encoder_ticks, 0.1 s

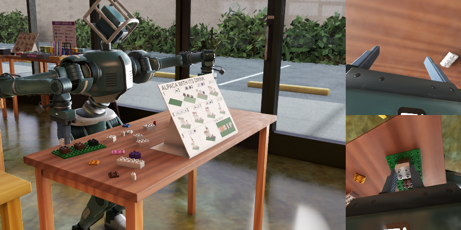R joints 115 98 -111 114 -91 95 -69, 324 -473 58, 0 0 -100, -100 7 0, 30. L joints 111 79 -100 113 98 -98 34, 380 382 116, 0 0 -100, 0 -100 0, 110. Torso joints 221. Base. Camera 1520 -1263 503, -62 74 -24, 77 64 1
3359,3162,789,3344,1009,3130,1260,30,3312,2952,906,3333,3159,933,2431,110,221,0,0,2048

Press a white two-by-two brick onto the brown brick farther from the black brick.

3359,3162,789,3344,1009,3130,1260,0,3312,2952,906,3333,3158,933,2431,110,221,0,0,2048
